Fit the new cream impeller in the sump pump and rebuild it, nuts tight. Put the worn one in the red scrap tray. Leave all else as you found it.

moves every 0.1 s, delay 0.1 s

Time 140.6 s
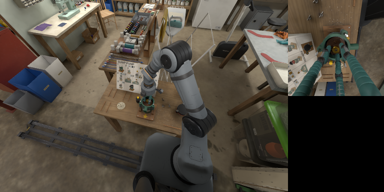C557 R505683360500600500533500405036e526561332 E515557

R500500500500559499500
R500500499500558500500e501501500
R500500500500559500500
R501500500500559500500
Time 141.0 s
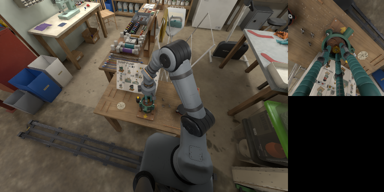C557 R505683360500600500449500414036e525560332 E515557

R500500500500559500500
R499500500501558500500
R499500500501558499500
R500500500500558499500
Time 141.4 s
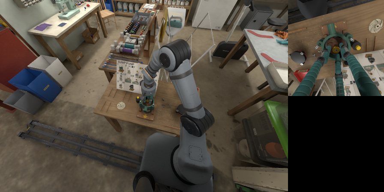C557 R505683360500600500401500485036e524560333 E515557

R500500500500559500500
R500500500501558500500
R500500500501558500500
R500499500500559500500
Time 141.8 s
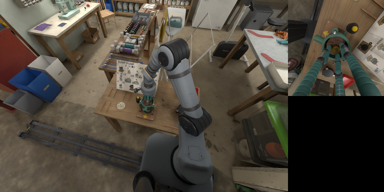C557 R505683360500600500424500566036e523559333 E515557

R500500500500559499500
R500500500500559499500
R500500500501559499500
R500500500501554499464
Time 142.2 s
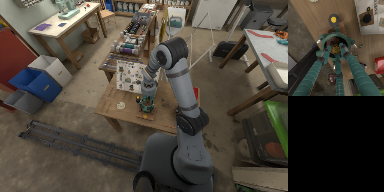C557 R505683360500600500502500600036e522559334 E515557

R500500499500534500500
R500500500500513500500
hold
R500500499
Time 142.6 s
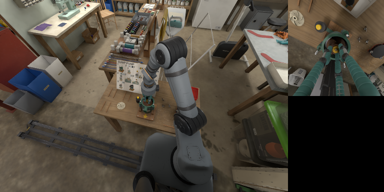C557 R505683360500600500552500585026e521558334 E515557

hold
hold
hold
hold
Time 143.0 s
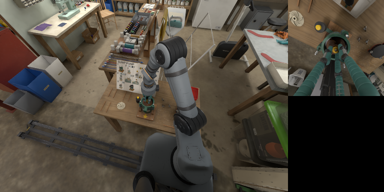C557 R505683360500600500552500585024e521558334 E515557

hold
R500500499500476500500
R500500499500452500500
R500500499499442500500
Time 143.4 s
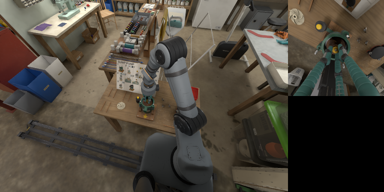C557 R505683360500600500540500592024e521558334 E515557

R500500499499441500500
R500500499499441500500
R500500499499441500500
R501500499499441500500
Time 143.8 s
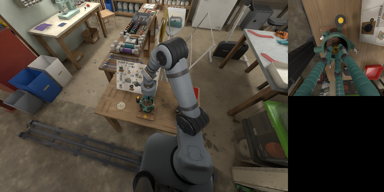C557 R505683360500600501456500590024e522559333 E515557

R501500499499442500500
R501500499499442500500
R501500500499441500500
R501500500499441500500
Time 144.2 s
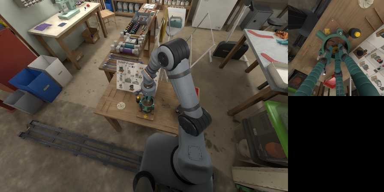C557 R505682360500600501403500524024e523559333 E515557

R501500500499441500500
R501500500499441500500
R501500500499441500500
R501500500499441500500
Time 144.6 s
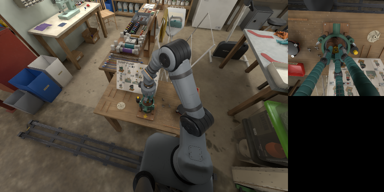C557 R505682360500600501419500441024e524560333 E515557

R501500501499442500500
R501500501499442500500
R501500501500441500500
R500500501500442500500
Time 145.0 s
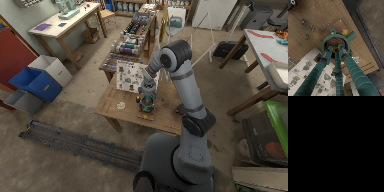C557 R505682360500600500494500400024e525560333 E515557

R500500501500442500500
R500500501500441500500
R500500501500441500500
R500500501500441500500
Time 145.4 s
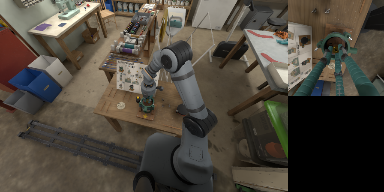C557 R505682360500600500572500431024e526561332 E515557

R500500500500446500511
R500500500500466500500
R500500500499487500500
hold
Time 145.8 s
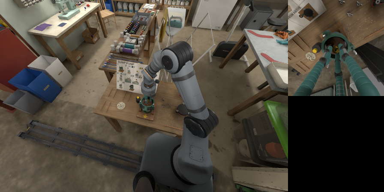C557 R505682360500600500600500496031e526561332 E515557

R499500500500504500500
R499500500501524500500
R500500500501546500500
R500500500500557500500
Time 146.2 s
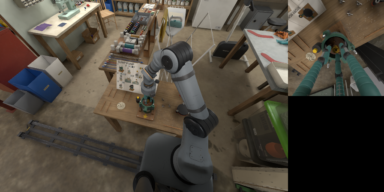C557 R505682360500600500599500484035e526561332 E515557

R500500500500559500500
R501500500500559500500
R500500500500559500500e501501500
R500500500500559499500
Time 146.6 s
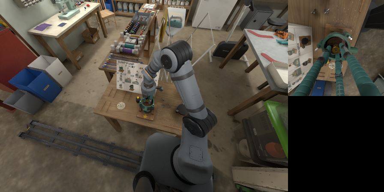C557 R505682360500600500553500415035e526561332 E515557

R500500500500558499500
R500500500500558500500
R500500500500559500500
R500500500501559500500
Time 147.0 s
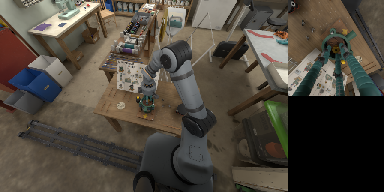C557 R505682360500600500469500405035e525560332 E515557

R500500500501559500500
R500500500500559500500
R500500500500559500500
R500500500500559499500
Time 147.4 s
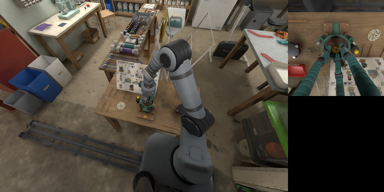C557 R505682360500600500407500463035e525560333 E515557

R500500500500559499500
R500500500500558500500
R500500500501558500500
R500500500501558499500
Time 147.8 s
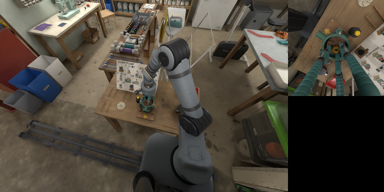C557 R505682360500600500412500548035e524559333 E515557

R500500499500559499500
R499500499500559500500
R500500500501558500500
R500500501501558499500
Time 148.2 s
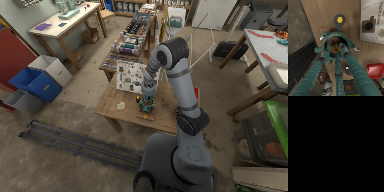C557 R505682360500600500481500598035e522558334 E515557

R500500500500555499465
R500500500500534500500
R500500500500512500500
hold
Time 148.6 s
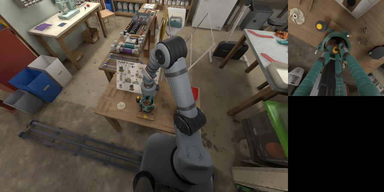C557 R505682360500600500550500586030e521558334 E515557

hold
hold
hold
hold
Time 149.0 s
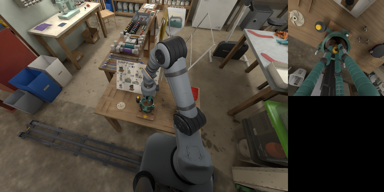C557 R505682360500600500552500586025e521558334 E515557

hold
hold
R500499500500476500500
R500499500500452500500
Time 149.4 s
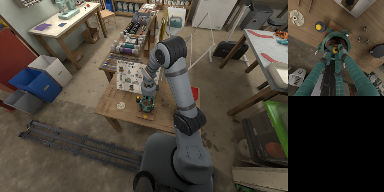C557 R505682360500600500552500586024e521558334 E515557

R500499500500442500500
R500499500500441500500e507503497
R500499500500441500500
R500499500499441501500
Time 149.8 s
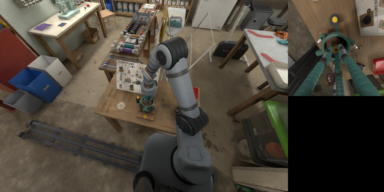C557 R505682360500600500476500597024e522559333 E515557

R500499500499442500500
R500500500500442500500
R500500500500441501500
R500500500499441501500
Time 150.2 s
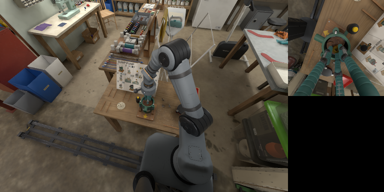C557 R505682360500600500410500544024e524559333 E515557

R500500500499441500500
R500500499499441500500
R500500499499441500500
R500500499499442500500
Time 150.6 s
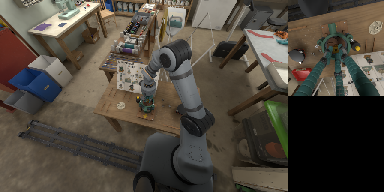C557 R505682360500600500409500459024e525560332 E515557

R500500499499441500500
R500500499499442500500
R500500499499442500500
R500500499499441500500
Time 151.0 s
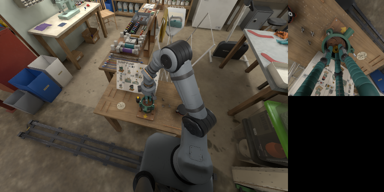C557 R505682360500600501471501404024e525560332 E515557

R501500499499442500500
R501500499499442500500
R501500500499441500500
R501500500499442500500
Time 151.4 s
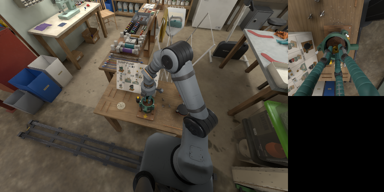C557 R505682360500600501556501417024e526561331 E515557

R501500500500442500500
R501500500500445500512
R501500500500466500500
R501500500500488500500
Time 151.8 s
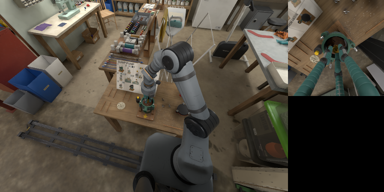C557 R505682360500600500599500487025e527561331 E515557

R500499501500498500500
R499499501500504500500
R499500500500524500500
R500500500500546500500
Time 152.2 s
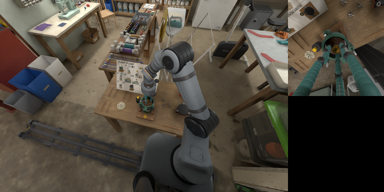C557 R505682360500600500600500496036e527561331 E515557

R500500500500557499500
R500500500500559499500
R499500500500559500500
R500500500501559500500
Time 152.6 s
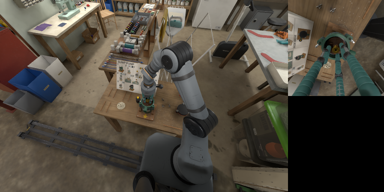C557 R505682359500600500570500428036e526561332 E515557

R501500500501558499500
R500500500500558500500
R500500500500559500500
R500500500500559500500
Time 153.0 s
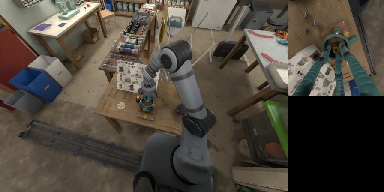C557 R505682360500600500489500401036e525560332 E515557

R500500500500558500500
R500500500500559500500
R500500500500559499500
R499500500500558499500
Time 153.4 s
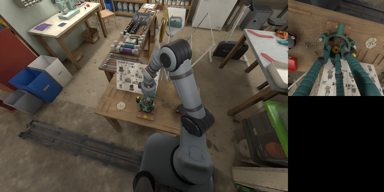C557 R505682360500600500417500444036e525560333 E515557

R500500500501558500500
R500500500501559500500e501500499
R500500500500559500500
R500500500500559500500
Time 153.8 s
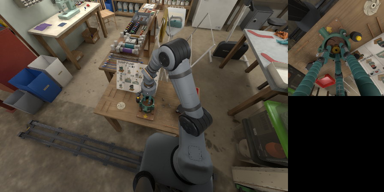C557 R505682360500600500404500528036e524559333 E515557

R500500500500558499500
R499500500500559499500
R500500500501558499500
R501500499501558500500
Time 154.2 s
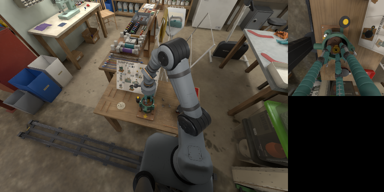C557 R505682360500600500460500592036e523559333 E515557

R501500499500559500500
R499500500500554500464
R499500500500535499500
hold
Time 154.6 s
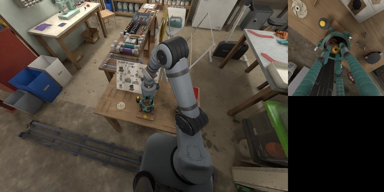C557 R505682360499600500542500591036e522558334 E515557

hold
hold
hold
hold
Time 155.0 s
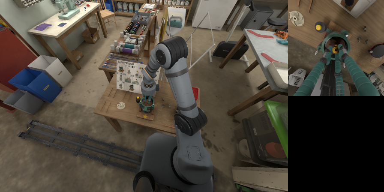C557 R505682360500600500552500586025e521558333 E515557

hold
hold
hold
R500499499500477500500
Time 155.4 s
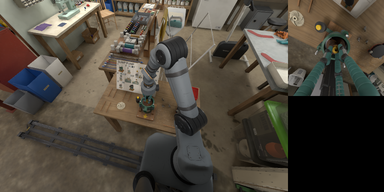C557 R505682360500600500552500586024e521558333 E515557

R500499499500454500500
R500499499499445500500
R500499499499445500500
R500499499499445501500
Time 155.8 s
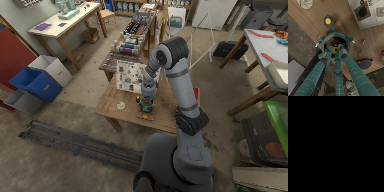C557 R505682360500600500500500600024e522558333 E515557

R500499499499445501500
R501499499500445500500
R501498499500445500500
R501498500499444500500
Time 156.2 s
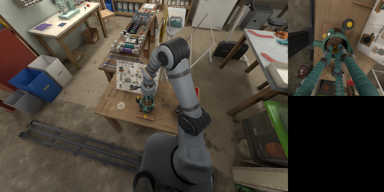C557 R505682360500600501427500569024e523559333 E515557

R501498500499444500500
R501498500499444500500
R501498500500445500500
R501498500500445500500
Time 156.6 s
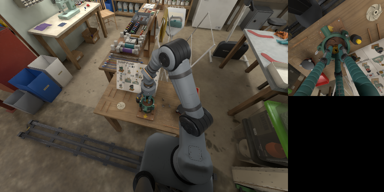C557 R505682360500600500400500493024e524559332 E515557

R501498500499444500500
R501498500499445500500
R501497500499445500500
R501497501500445500500
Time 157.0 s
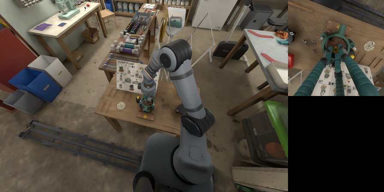C557 R505682359500600500438500422024e525560332 E515557

R500497501500444500500
R500497501500445500500
R500497501500445501500
R500497501499445501500
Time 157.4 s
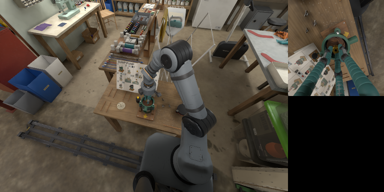C557 R505682359500600500515500401024e526560332 E515557

R500497501500444500500
R500497500500444500500
R500497500500445501500
R500496500500445501500
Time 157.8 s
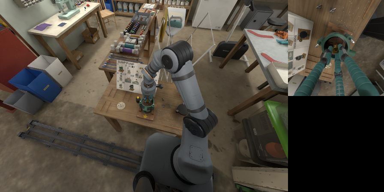C557 R505682359500600500583499444024e526561331 E515557

R500496500500449501500
R500496500500468500500
R500498500500488500500
hold
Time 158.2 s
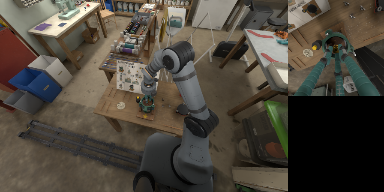C557 R505681360500600500600500509024e527560331 E515557

hold
R500500499
hold
R500497499
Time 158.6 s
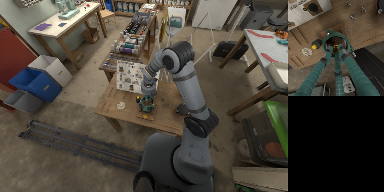C557 R505681360500600500599500510024e527561331 E515557

R500494500
R500487500
R500479500
R504474502500501500500
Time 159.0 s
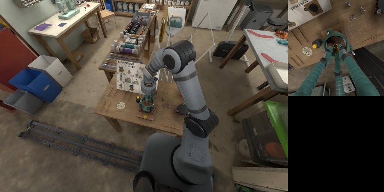C557 R505678360500600500599500510024e528559330 E515557

R511475506500504500500
R522480512500510500500
R535488518499516500500
R546497523499520500500
